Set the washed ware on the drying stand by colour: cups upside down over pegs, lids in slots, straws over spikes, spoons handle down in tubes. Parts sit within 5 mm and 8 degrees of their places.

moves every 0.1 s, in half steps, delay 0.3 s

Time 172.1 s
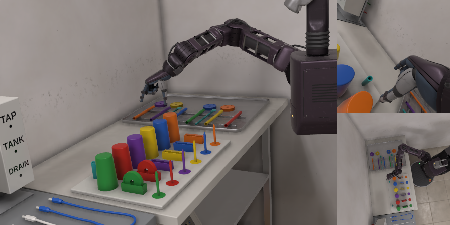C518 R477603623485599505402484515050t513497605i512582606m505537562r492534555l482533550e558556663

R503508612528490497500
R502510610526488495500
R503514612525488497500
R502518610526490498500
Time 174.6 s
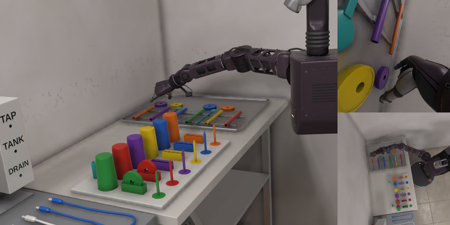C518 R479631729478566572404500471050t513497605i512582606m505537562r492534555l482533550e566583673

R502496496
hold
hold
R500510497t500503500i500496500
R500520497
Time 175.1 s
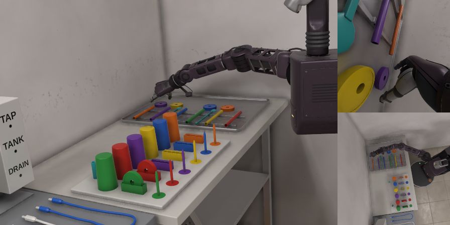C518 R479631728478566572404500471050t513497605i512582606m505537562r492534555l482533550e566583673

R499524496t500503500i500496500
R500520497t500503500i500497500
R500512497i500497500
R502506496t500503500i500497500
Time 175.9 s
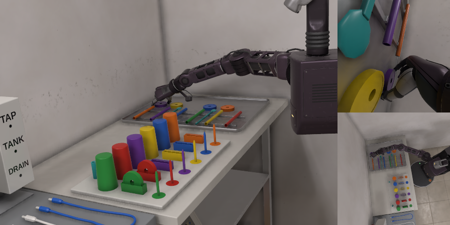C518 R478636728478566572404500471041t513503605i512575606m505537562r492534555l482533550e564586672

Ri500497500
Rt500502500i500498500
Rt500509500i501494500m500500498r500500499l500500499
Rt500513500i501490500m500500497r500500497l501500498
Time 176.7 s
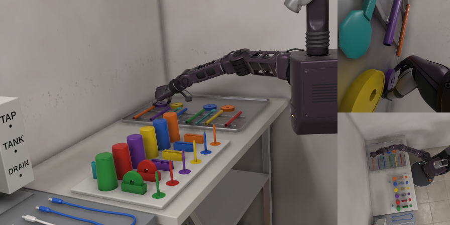C518 R478636728478566572404500471036t513505605i513570606m505537560r492534553l482533548e564586673

R502470489497502502500r500500498l500500498
R500454473490506503500
R500448453479512505500t500512500m500500498r500500498l500501498e525464514
R498448437473516507500
R499450428470518510500
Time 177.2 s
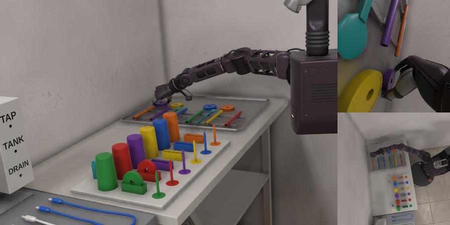C518 R478633727479567571404499472036t513505605i513570606m505537556r492534550l482533545e566582674

R497454422467518509500m500501498r500501499l500501499
R496460418467518509500
R496466421469518508500
R495474426472516509500i500489499r499501499l500501499
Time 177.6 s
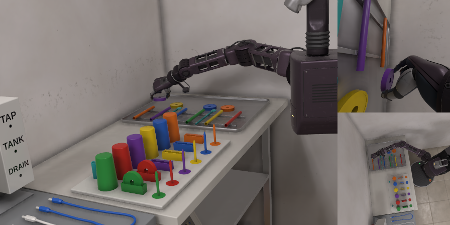C518 R478625717482577561402491482036t513505605i513570606m505537555r492534549l482534544e570577675

R498482440476512508500
R498490454482510506500
R500494470490506503500
R501496484496502501500
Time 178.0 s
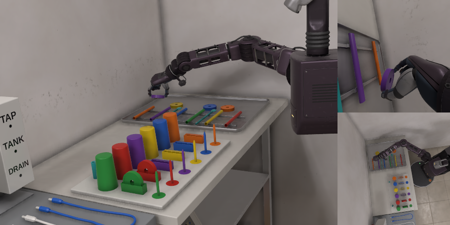C518 R477619701483587546402483496037t513505605i513570606m505538553r492535548l482535543e573574676

R501498494
hold
hold
hold
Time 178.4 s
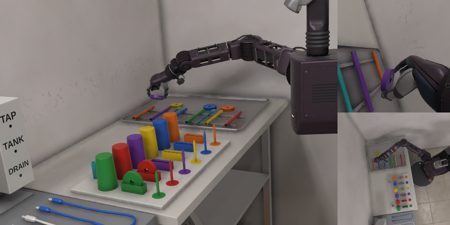C518 R477617695483590539402480502037t513505605i512570605m505538553r491535547l482535543e574574677

hold
hold
hold
R502500499
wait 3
B498501504
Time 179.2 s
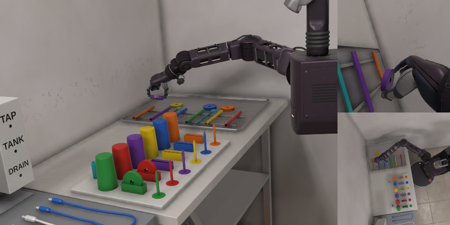C518 R476618695483590539402480502037t513505605i512570605m505538553r491535547l482535543e573574677

B493504516
B487508533
R502494493 B480511549
B476514559
B473515565
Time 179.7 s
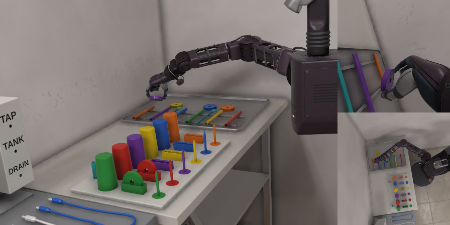C518 R474618689482591538402480499037t513505605i512570605m505538553r491535547l482535543e571574672

B473515565
B476513559
B480511550
B486508536
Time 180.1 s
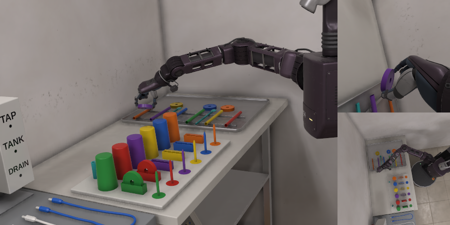C518 R464618659476590535403480484037t513505605i512570605m505538553r491535547l482535543e563574660

B493504518
hold
hold
hold
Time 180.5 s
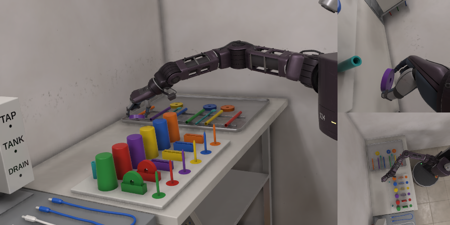C518 R460617627470590531407480469037t513505605i512570605m505538553r491535547l482535543e557574644

hold
R504494495
R506484485493504500500
R510470473486508498500
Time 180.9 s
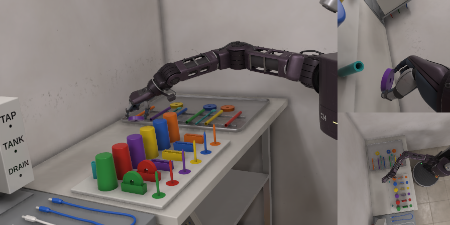C518 R460618628470590531407480468037t513505605i512570605m505538553r491535547l482535543e557574644

R515454456477512499500
R519446441472516499500
R523444431466518498500
R524450425465518496500
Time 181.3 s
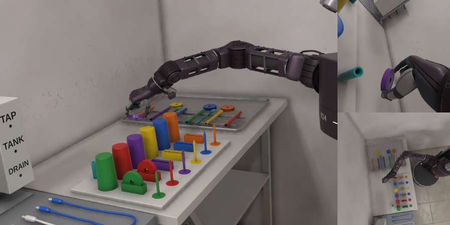C518 R460615625471592527406479472037t513505605i512570605m505538553r491535547l482535543e557573644

R527458423466518498500
R526464418466518498500e493486490
R527474415466518498500e492484489
R529482411465518496500
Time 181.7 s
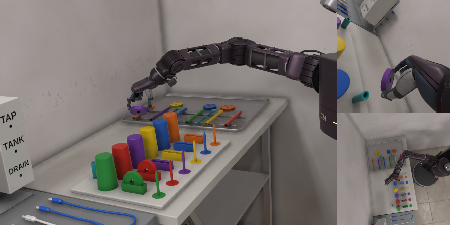C518 R464605612475596510404476488037t513505605i512570605m505538553r491535547l482535543e557571643

R530492410465520496500
R531498407463520497500
R531500407464518499500
R533504406463518497500e481498477
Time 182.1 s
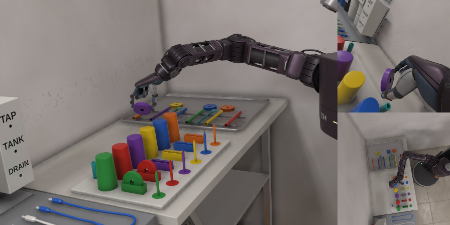C518 R471600592477596488403478508037t513505605i512570605m505538553r491535547l482535543e554568640

R530510410465518496500t499512500r500501499
R530518413465520496500
R528532417463520497500
R525548427464518499500
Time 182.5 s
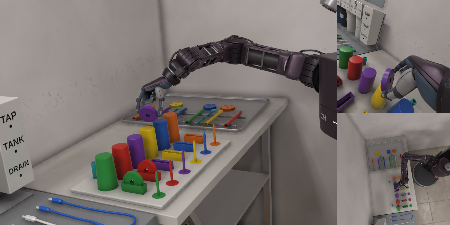C518 R476600576476592470404482524037t513505605i512570605m505538553r491535547l482535543e552568637

R520564443467516499500
R515574459472514499500e485544486
R511568477479512498500e490538490
R506552488486508498500
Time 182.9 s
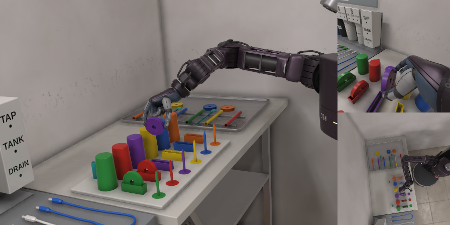C518 R481606559472583452408492539037t512505605i512570605m505538553r491536547l482535542e546572631

R504528495
hold
Rt502512500
hold
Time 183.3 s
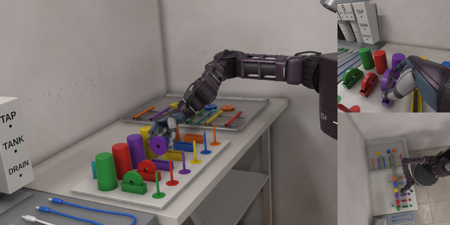C518 R483619553469575442412499547037t512505605i512570605m505538553r491536547l482535542e544579629

hold
hold
hold
R501498502
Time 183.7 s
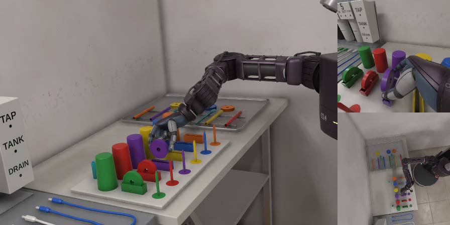C518 R483620553469575442412500547037t513504605i512570605m505538553r491536547l482535542e544580629

hold
hold
hold
R504486515506502501500
R506470535510502500500
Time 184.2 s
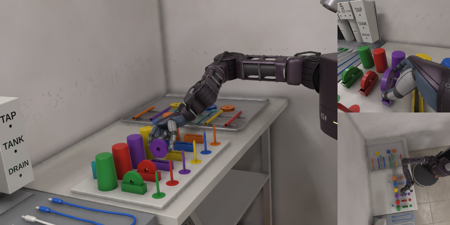C518 R483620554469575442412500547037t513504605i512570605m505538553r491536547l482535542e544580630

R508450558516504498500
R512436573522506499500
R512430583526506498500
R513430588526506498500e541462539
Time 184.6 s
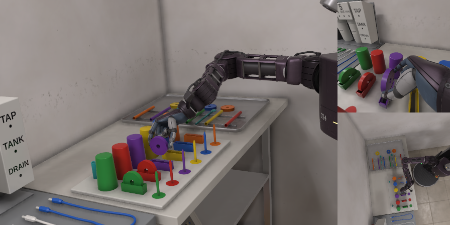C518 R483616558468577445413498548037t513504605i512570605m505538553r491536547l482535542e547577633

R512436593528506497500e544464539
R514442596528506497500e549462539
R516454602529506496500e553462538
R517466607528506494500e555472537
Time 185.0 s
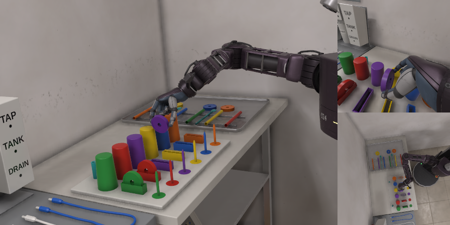C518 R485605573467585458414492551037t513504605i512570605m505538553r491536547l482535542e553572639

R518482609528506494500e557490540
R519496610527504493500
R520510607527502493500
R520522607526502491500
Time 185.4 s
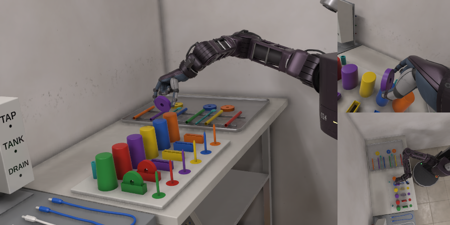C518 R487596595468592477416484552037t513504605i512570605m505538553r491536547l482535542e563565647

R523532605526502491500
R527536604526500491500
R532536601526500488500
R537536600525502487500
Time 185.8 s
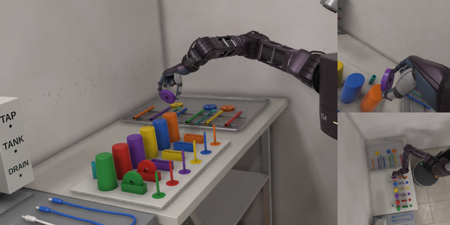C518 R491597617473596494416479550037t513504605i512570605m505538553r491536547l482535542e573570654

R541536596523502488500
R547536594523500488500
R552536593524500485500t499512499
R555536591522502483500
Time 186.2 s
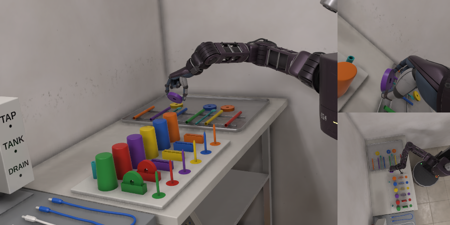C518 R498606641481597512414478546037t513504605i512570605m505538553r491536547l482535542e586581661

R559536586522502483500
R562536584521502482500e560514508
R565534584521502482500e562496506
R566534586521502482500t501512500e561486505
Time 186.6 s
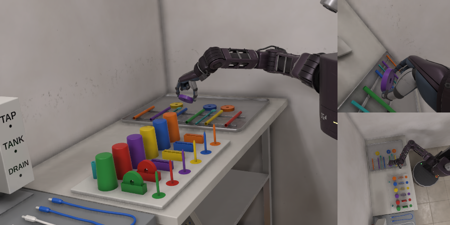C518 R509613660491596527412480543037t512505604i512570605m505538553r491536547l482535542e597589663

R566534586523504481500
R566532586522504479500
R568532584521504477500
R569532583521506477500
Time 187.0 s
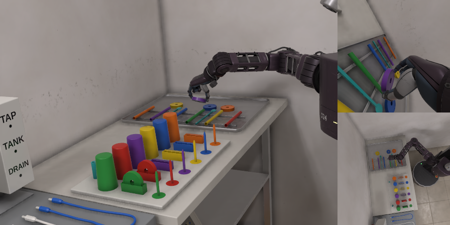C518 R522620678503591541410485541037t512505604i512570605m505538553r491536547l482535542e610588664

R571532582521506477500
R570530580521508477500e529504496
R565530574519508479500
R555530564516506481500
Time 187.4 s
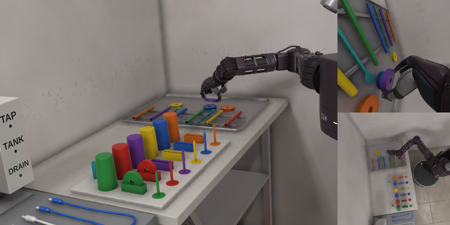C518 R536626696518583553410492543037t512505604i512570605m505538553r491536547l482535542e618587664

R537530543510504487500
R520528520505502494500
R506516505503500498500
Rt502512500
